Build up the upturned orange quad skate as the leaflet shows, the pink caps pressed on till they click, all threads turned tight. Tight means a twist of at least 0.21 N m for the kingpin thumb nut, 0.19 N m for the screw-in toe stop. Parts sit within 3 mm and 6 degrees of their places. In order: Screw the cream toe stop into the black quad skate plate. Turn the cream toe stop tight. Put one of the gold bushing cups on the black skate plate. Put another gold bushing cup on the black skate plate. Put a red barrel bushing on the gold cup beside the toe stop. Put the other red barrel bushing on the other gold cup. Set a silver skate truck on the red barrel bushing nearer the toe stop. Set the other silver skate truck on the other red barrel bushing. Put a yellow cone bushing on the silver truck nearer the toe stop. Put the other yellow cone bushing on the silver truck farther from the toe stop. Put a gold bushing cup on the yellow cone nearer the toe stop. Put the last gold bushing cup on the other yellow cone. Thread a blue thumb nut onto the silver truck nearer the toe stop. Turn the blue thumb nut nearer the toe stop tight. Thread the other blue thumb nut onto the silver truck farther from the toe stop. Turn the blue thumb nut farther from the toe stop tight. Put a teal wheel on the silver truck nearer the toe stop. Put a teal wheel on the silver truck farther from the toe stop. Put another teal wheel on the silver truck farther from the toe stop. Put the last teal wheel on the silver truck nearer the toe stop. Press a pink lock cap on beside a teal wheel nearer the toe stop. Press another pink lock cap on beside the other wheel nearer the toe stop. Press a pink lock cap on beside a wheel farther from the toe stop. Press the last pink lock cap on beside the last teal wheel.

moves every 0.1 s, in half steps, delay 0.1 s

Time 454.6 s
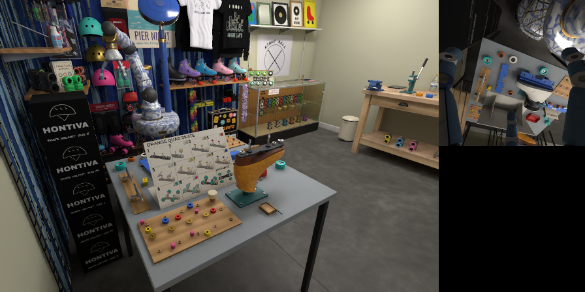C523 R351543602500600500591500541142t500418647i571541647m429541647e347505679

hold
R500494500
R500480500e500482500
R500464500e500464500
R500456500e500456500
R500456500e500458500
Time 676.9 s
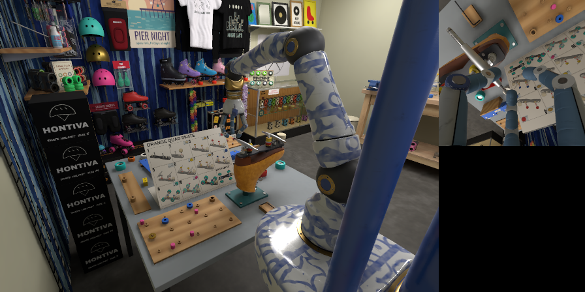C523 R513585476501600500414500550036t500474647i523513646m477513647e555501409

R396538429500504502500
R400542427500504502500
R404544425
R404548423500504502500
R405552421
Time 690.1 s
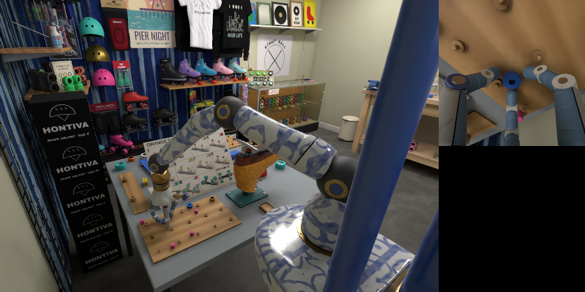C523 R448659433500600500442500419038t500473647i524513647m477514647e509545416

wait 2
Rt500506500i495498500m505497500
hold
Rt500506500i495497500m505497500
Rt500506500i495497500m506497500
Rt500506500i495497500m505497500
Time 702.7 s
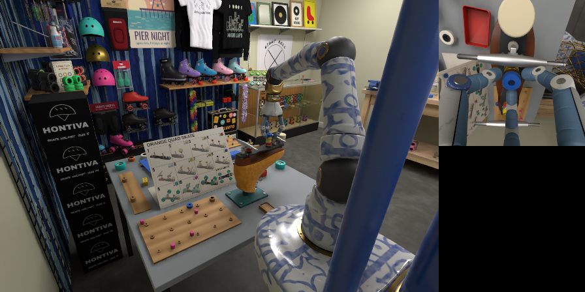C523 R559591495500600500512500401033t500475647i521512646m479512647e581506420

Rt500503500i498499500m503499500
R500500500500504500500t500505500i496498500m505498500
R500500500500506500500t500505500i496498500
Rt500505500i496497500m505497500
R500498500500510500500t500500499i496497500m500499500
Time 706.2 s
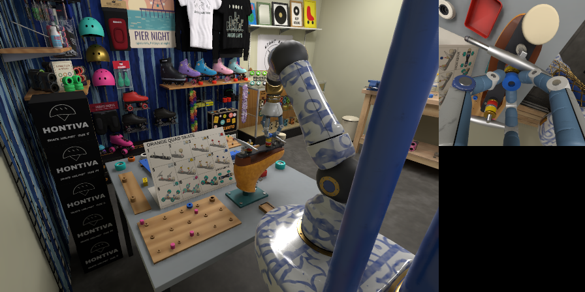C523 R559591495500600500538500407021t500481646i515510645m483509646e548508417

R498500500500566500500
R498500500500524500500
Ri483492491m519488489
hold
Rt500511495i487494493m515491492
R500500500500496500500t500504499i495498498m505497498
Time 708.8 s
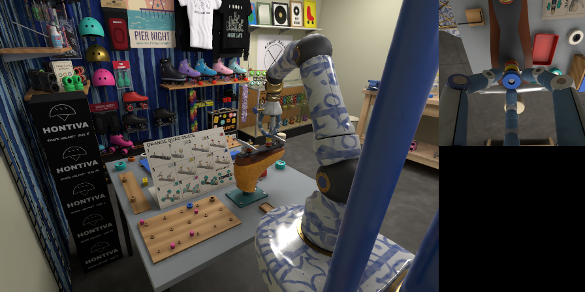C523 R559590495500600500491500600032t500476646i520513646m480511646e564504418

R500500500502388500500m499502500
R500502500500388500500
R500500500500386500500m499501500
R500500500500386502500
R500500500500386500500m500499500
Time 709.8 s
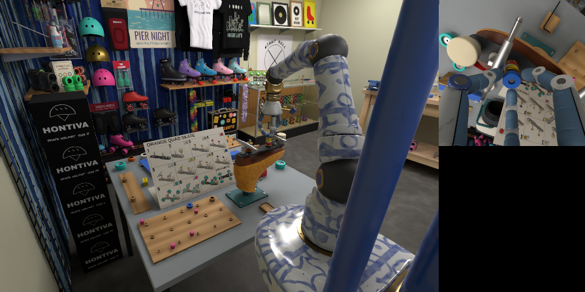C523 R559590495500600500420500440032t500477646i520513646m479512646e575504419

R500502502502386500500t500497501
R500504500500388502500
R500508500500396502500
R500506500500434500500
hold
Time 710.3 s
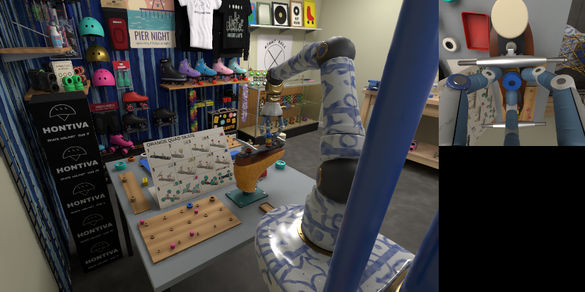C523 R559591495500600500507500400034t500474647i520513646m479512646e580506420

R500498500500496500500t500501500
hold
hold
R500500498500504500500t500504500i499499501m502499501
R500500498500506500500t500506500i497498501m504498501
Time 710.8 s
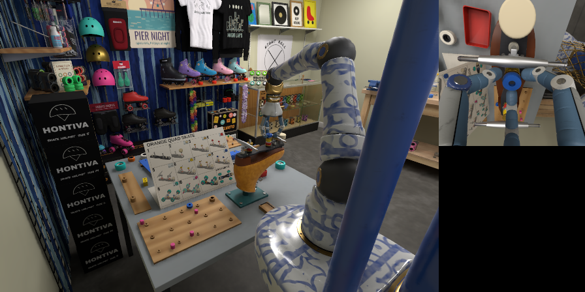C523 R559591495500600500512500401033t500475647i520513646m479512646e581506421

R500500500t500506500i497497500m504498500
R500500500500510500500i495497500m506497500
R500500500500548500500t500500499i495497499m503498499
R500500500500590500500t500504498i497498499m504497498
R500500500500610500500t500511496i491495495m511493494
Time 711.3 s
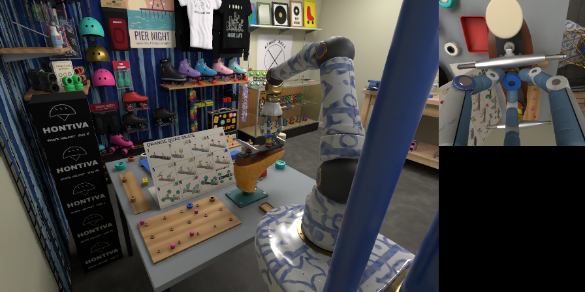C523 R559591495500600500485500401025t500479647i517509647m483511648e580506420

R500500500500612498500t500515494i483492491m516489491
R502500498498614498500t500515493i479491488m517488490
R502502496498614500500i477490487
R500502496498614500500m516487490
R500502498498614500500t500513494m516487489
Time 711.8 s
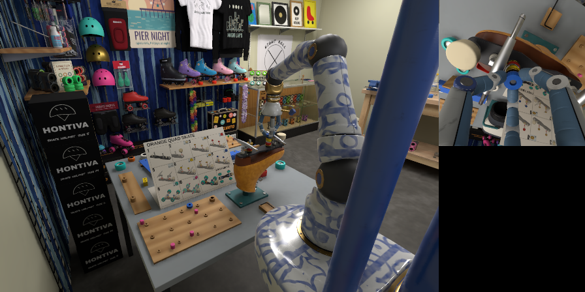C523 R559591496500600501406500465021t500483645i518509647m485511646e574504419

R498502498498614500500
R498500498498612500500
R498500500500612500500i480491488
R500500500500614500500
R500500500500614500500
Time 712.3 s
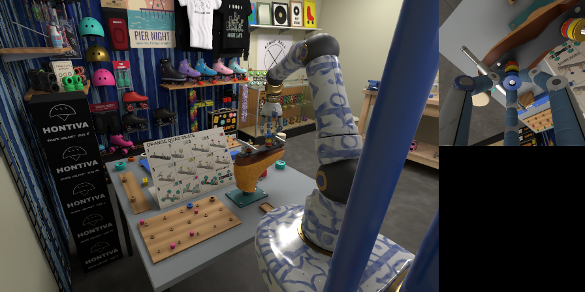C523 R559591495500600500424500565021t500482646i517510646m484509646e568504418

R500500500498614500500m518490490
R500500500498614500500m516488491
R498500500500614500500m513486491
R498500500500614500500
R498502500500614500500i478493488m512485492
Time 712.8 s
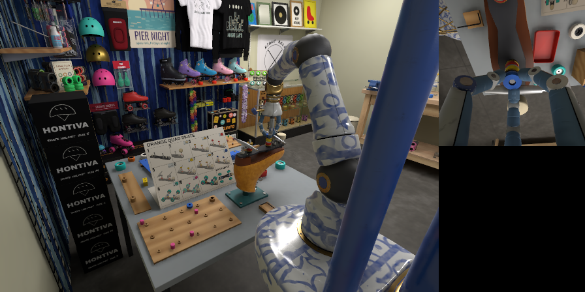C523 R559591495501600500520499598021t500482646i518508646m486511645e563504418

R498500502498614502500
R500500502500614502500
R502500500500614500500i481490489m518488490
R502500500500612498500i482490490m518489490
R500500500500612500500
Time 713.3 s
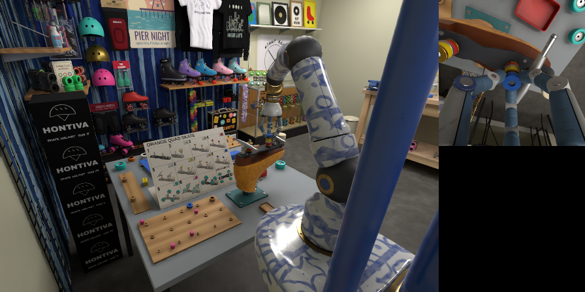C523 R559591495500600500596500529021t500482646i515510646m483508646e557505418

R500500500500614500500m518489490
R500500500500614500500
R500502500500614498500t500515493i479496490m516486490
R500502500498614500500
R500502500498614500500
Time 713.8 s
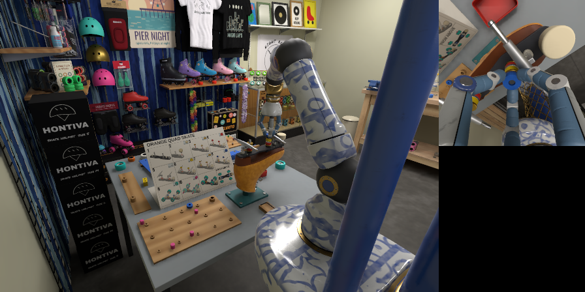C523 R559591495500600501572500431021t500482647i517507645m484510646e551507417

R500502500498614500500
R500500500500606500500
R500500500500566500500
Ri482491490m519489490
R498500500
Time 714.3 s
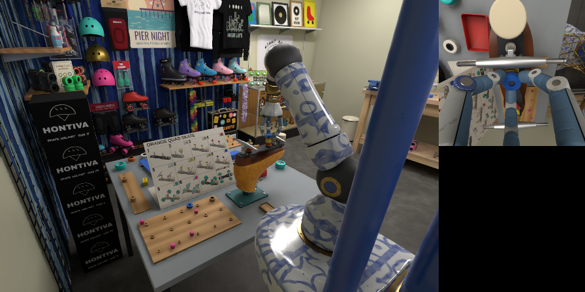C523 R559591495500600500498500400021t500482646i515510646m482508646e545510417

R498500500500500500500
hold
Rt500512495i486493493m515491493
R498500500500496500500t500504498i495497498m505497498
R498500500500494500500t500499500i500501500m499500500
Rt500499500i501501500
R498500500500490500500t500498500i501501500m499501500
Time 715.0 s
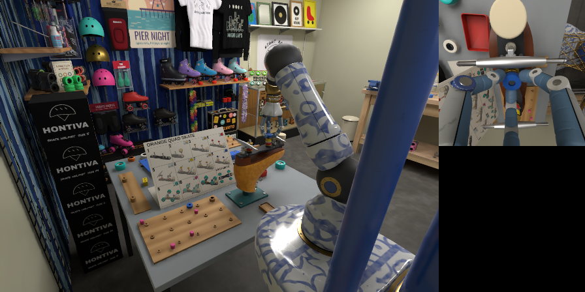C523 R559591495500600500499500400024t500480647i517511646m481509647e545510417

R500496500500452500500t500498500i501501500m498501500
R500492500500410500500t500496500i502501500m497502500
R502494500500390500500i502501499
R502498500502386500500t500499500
R500500500502386500500t500499500i501500500m500501500
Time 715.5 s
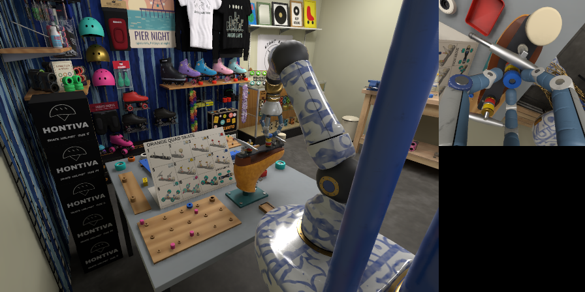C523 R559590495500600500562500421031t500476647i519513646m478511647e549508417

R500500498500386500500
R500498500500386500500
R500500500500388502500
R500500500500388502500
R500500500500388500500
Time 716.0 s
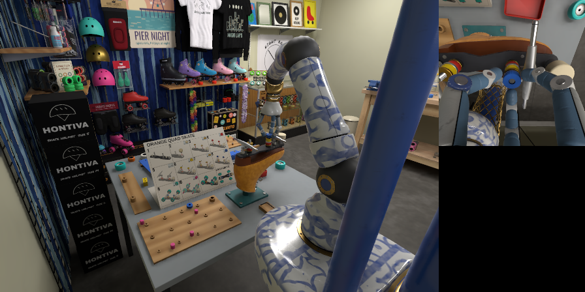C523 R559590495500600500599500516032t500476647i520513646m479512647e555506417

R500500500500386500500i501500500
R500498500500386500500
R502498500500388500500
R502500500500388500500
R500500500500388502500m500501500
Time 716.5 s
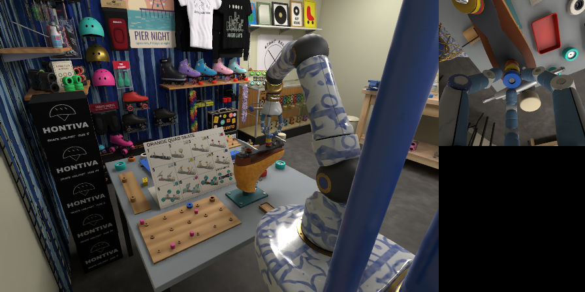C523 R559590495501600500533500594032t500476647i520513646m479511646e561504417

R500500502500388502500
R500500500500388500500
R500500500500388500500
R500500500500386500500
R502500500500386500500
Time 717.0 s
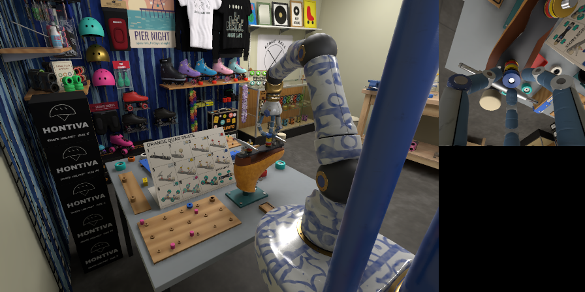C523 R559590495500600500434500575032t500476647i521513646m479512646e567504418

R500500500500388500500
R500500500500388500500i501500500
R500500500500388502500
R500500500500386502500
R502502502500386500500
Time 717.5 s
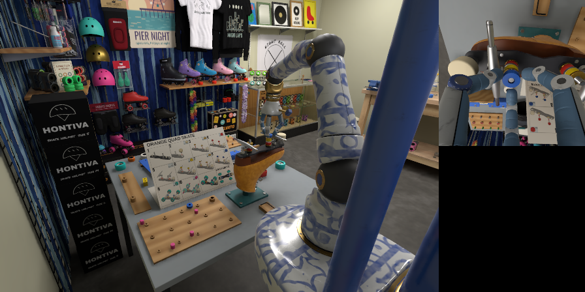C523 R559590495500600500402500478031t500478646i521513646m479512646e572504419

R500502500502388500500t500497500
R500502500502388502500t500497501
R500502500500386502500t500496501
R500504500500386500500
R500506500500396500500t500497501
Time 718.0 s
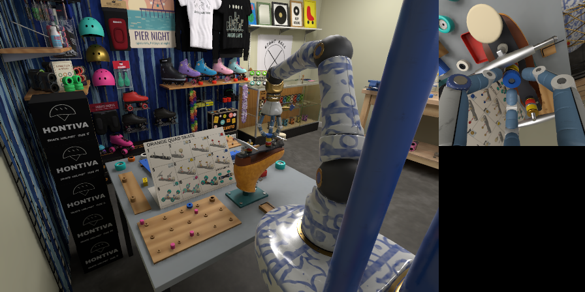C523 R559590495500600500472500404033t500476646i521513646m479512646e578505420

R500506500500434500500
Rt500501500
R500500500500496500500
R500498500
hold
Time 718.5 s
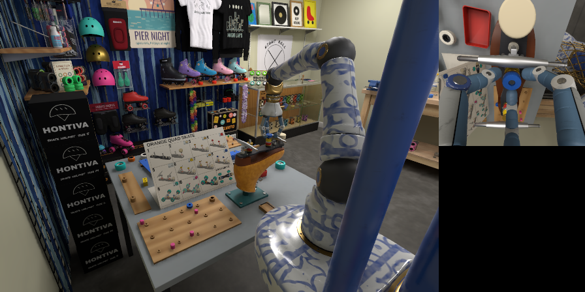C523 R559591495500600500512500401033t500475647i521513646m479512646e581506421

Rt500503500i499499500m502499500
R500500500500504500500t500506500i497498500m504498500
R500500500500506500500
Rt500506500i496498500m504498500
R500500500500510500500t500501500m500500499
R500500500500548500500i496498500m500500499
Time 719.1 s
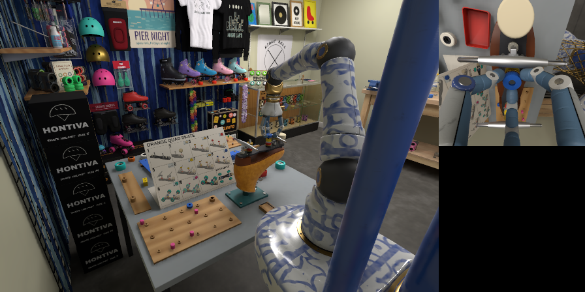C523 R559591495500600500510500400026t500480647i519511646m482511647e581506421

R500500498500590500500t500507497i494497497m507495497
R500500498500608500500t500513494i488493493m515491493
R500500500500612500500t500517492i482491489m520488489
R502500498498614500500i480491489m516489491
R502500496498616500500t500514494i479492489m514488491
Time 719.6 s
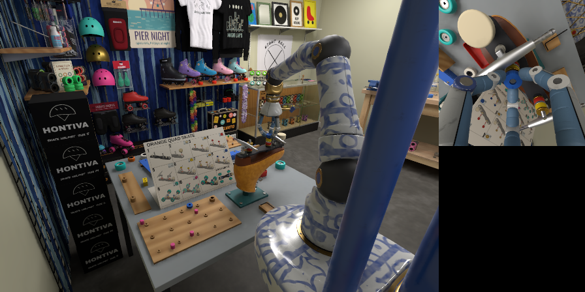C523 R559591496500600501438500422021t500483646i519509646m486511645e576505420

R502500496498614498500
R500502496498614500500i479491489m515487491
R498502498498614500500
R498500498498614500500
R498500500498614500500
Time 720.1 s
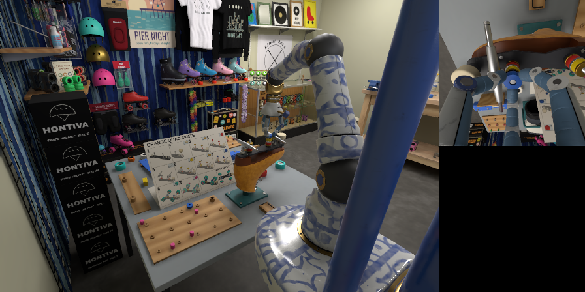C523 R559591495500600500401500517021t500482646i517510646m484510646e571504419

R498500500498614500500
R500500500500614500500
R500500500500614500500
R500500500498614500500
R498502500498614500500t500515492i480493489m513486491
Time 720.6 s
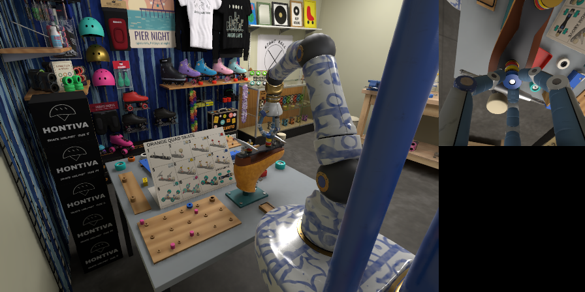C523 R559591495500600500467500595021t500482647i518508646m486511646e565504418

R498502500500614500500t500514493i481494490m511487493
R498502500500614500500t500516492i480493489m513487492
R500500502500614500500
R500500502500614500500m516488491
R502500502500614500500i483491490m517489490
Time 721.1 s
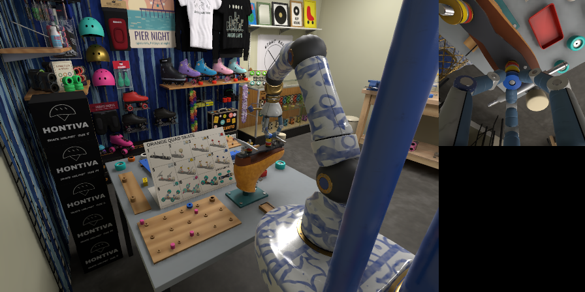C523 R559591495501600500567500574021t500482647i516510646m483509646e559505417

R502500500500614500500
R502498500500614500500
R500498500500614500500
R500500500500612500500
R500502500500614500500t500513494i484496493m514490492
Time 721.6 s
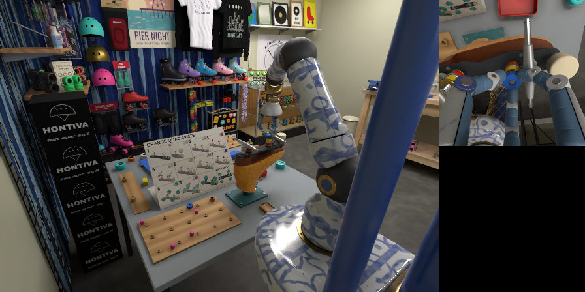C523 R559591495500600500597500477021t500482647i517508645m484510646e553506417

R500500500500614500500t500511495i487498495m511491494
R500500500500614500500t500513494i485497494m513490493
R500502500498614500500t500511495i487497495m512491494
R500500500498606500500t500512495i487495494m513491493
R500500500500566500500t500513494i485493492m515490492
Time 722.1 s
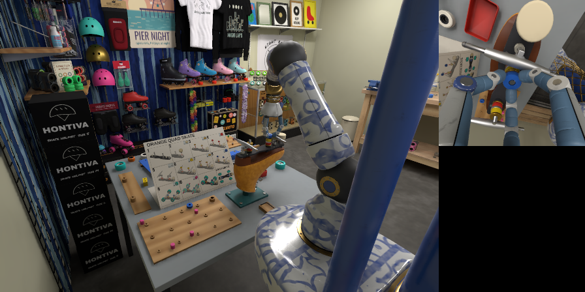C523 R559591495500600500527500404022t500482647i516510646m483509646e546509417

R500500500500524500500t500515493i483491491m517490491
Ri482491490m518489490
hold
Rt500511495i487493493m514492493
R500500500500496500500t500504498i495497498m505497498
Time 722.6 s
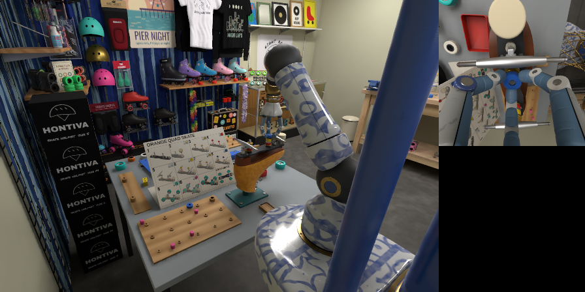C523 R559591495500600500497500400021t500482647i516510646m483509646e545510418

R500500500500494500500t500499500i501500500m499500500
Rt500499500i501501500m499501500
R498498500500490500500t500498500i501501500m499501500
R498494500500452500500t500498500i502501500m498501500
R500490500500410500500t500497500i503501500m497502500
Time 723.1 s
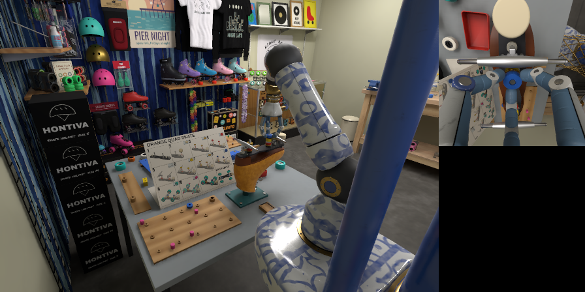C523 R559591495500600500507500400027t500480647i518512646m481510647e545510418

R502492500502392500500m498501500
R502498500502388500500t500497500m499501500
R500500498500386500500
R500500498500386500500
R500498500500386500500
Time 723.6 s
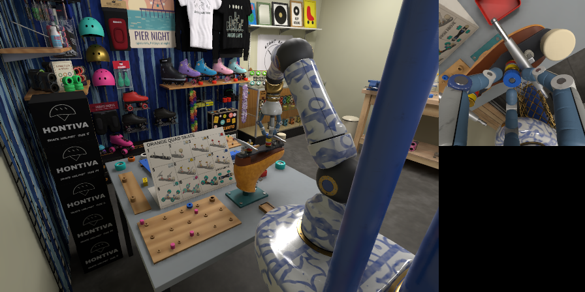C523 R559590495500600500589500454032t500476647i521512646m479512647e551507417

R500498500500388500500
R500500500500388502500
R500500500500386502500m500501500
R502500500500388500500
R500500500500388500500i500500501
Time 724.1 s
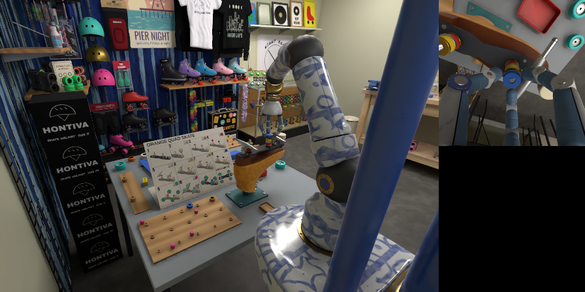C523 R559590495500600500583500556033t500475647i521512646m479512647e558505417

R500500500500386500500
R502498500500386502500
R500500500500388502500
R500500500500388500500
R500500500500388500500
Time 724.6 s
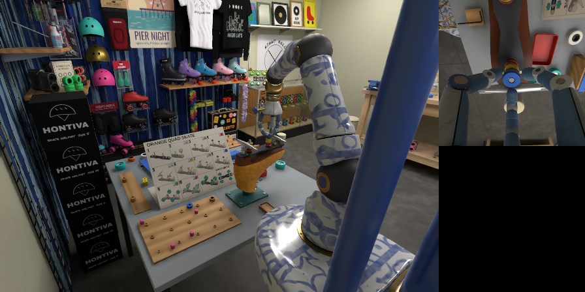C523 R559590495500600500491500600033t500475647i521513647m479512646e564504418

R500500500500386500500
R502500500500386500500
R500500500500388500500
R500500500500388502500
R500500500500386502500
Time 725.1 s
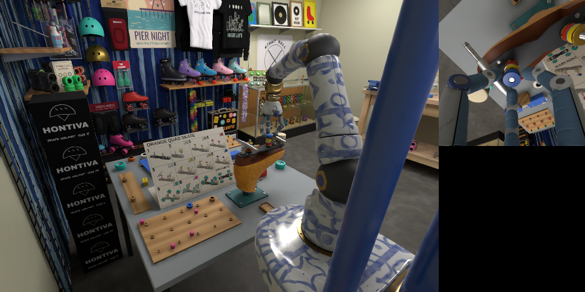C523 R559590495500600500409500541033t500475647i521512647m479512647e569504418

R500500500500386500500
R500500500502386500500
R500500500500388500500
R500500500500388500500
R500502500500386502500t500499500
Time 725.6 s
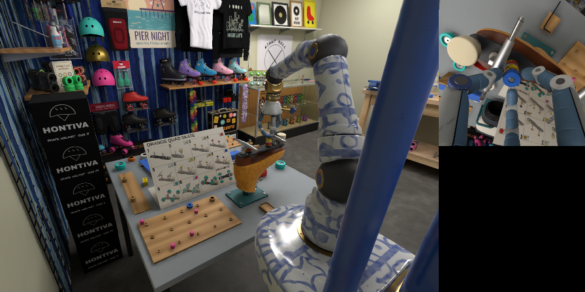C523 R559590495501600500420500440032t500476647i521512647m479512647e574504419

R500502500500388502500
R500506500500388500500t500498500
R500510500502394500500
R500508500500434502500
R502502500500476502500t500501500
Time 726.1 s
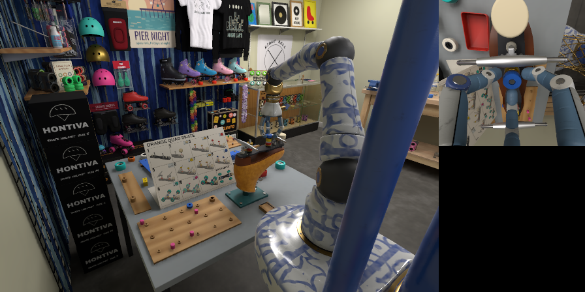C523 R559592495500600500508500400033t500475646i521512647m479512647e580506420

Rt500501500
hold
R500498500500502500500t500502500i497498500m502498500
R500500500500504500500t500504500i495497500m504497500
R500500500500506500500t500504500i495497500m504497500
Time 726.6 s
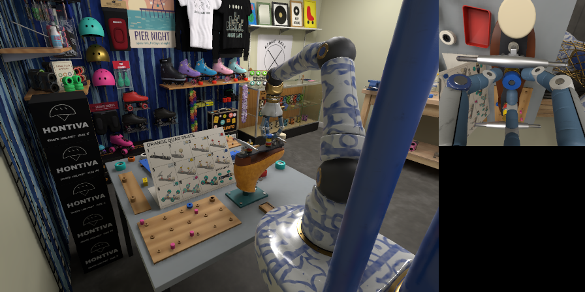C523 R559592495500600500512500401031t500477646i520512647m480512647e581506421

Rt500504500i495497499m505497500
Rt500505500i499499499m501500500
Rt500502499i495497498m504498498
R500500500500508500500t500506497i490494495m510494495
R500500500500548500500t500510495i484491492m515491492
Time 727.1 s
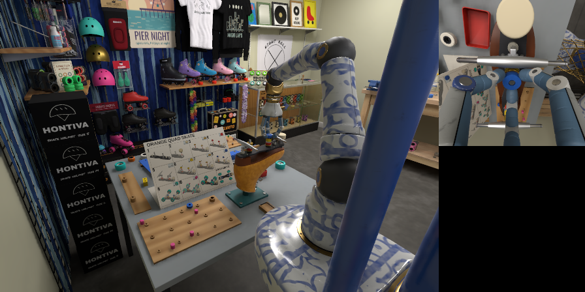C523 R559592495500600500509500400024t500480647i517510647m482510647e581506421

R500498500500590498500i484491492m515491492
R500498500500610498500
R500500500500614500500
R502500500498614500500i482494491m510490493
R504502498498614500500i480495491
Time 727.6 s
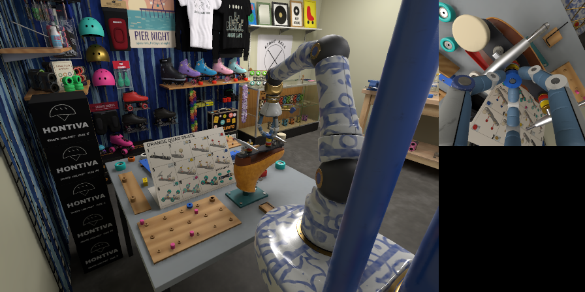C523 R559592496500600501430501429021t500482645i520507648m487511646e576505420

R502502498498614500500
R502502496498616500500i479496490m509489493
R500502498498614500500
R498502500498616500500t500507498i480493490m511488493
R498500500498614500500
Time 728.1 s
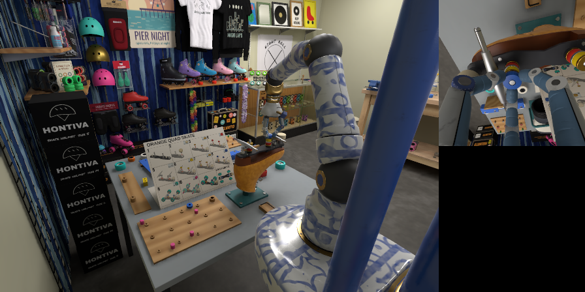C523 R559592495500600500404500528022t500481646i516510647m484509646e571504419

R500500500500614500500t500509496i483493491m513491493
R500500500500614500500
R500500500500614500500
R500502500498614500500i482496491m510487493
R500502500498614500500i481498491m506485494
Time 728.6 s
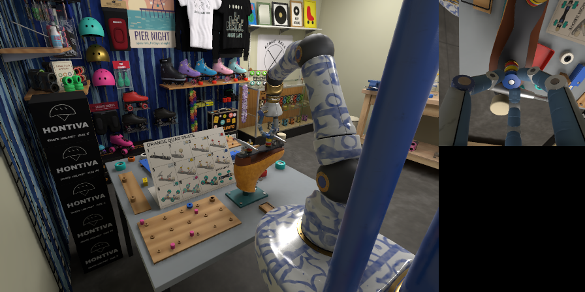C523 R559592495500600500478500597022t500480646i517506647m488513645e565504418

R502502500498614500500t501511495i481500492m505483495
R504502498500614500500i482501493m503480495
R502502498500616500500
R500502496498616500500
R500502496498616500500
